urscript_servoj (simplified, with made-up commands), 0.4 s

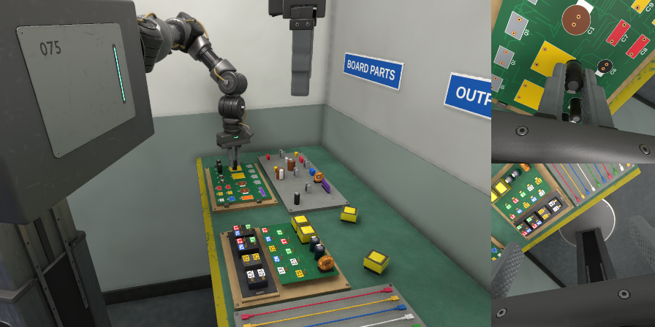R joints 151 -7 -132 96 -30 55 -159, 457 8 489, 0 0 -100, 0 -100 0, 110. L joints 60 99 -103 116 -48 -14 -127, 204 582 84, 0 0 -100, -75 -66 0, 17. Torso joints 839. Base. Camera 473 -439 564, -20 89 -42, 98 20 -3
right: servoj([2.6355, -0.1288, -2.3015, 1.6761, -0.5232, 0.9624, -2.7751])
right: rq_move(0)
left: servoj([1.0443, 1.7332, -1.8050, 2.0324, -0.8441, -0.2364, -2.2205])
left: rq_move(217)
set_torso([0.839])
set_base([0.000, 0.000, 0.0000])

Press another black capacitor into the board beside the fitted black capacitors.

right: servoj([2.6339, -0.1298, -2.3024, 1.6737, -0.5236, 0.9621, -2.7764])
left: servoj([0.9567, 1.7855, -1.9524, 2.0083, -0.5995, -0.2416, -2.6717])
left: rq_move(255)
set_base([0.000, 0.000, -0.0001])
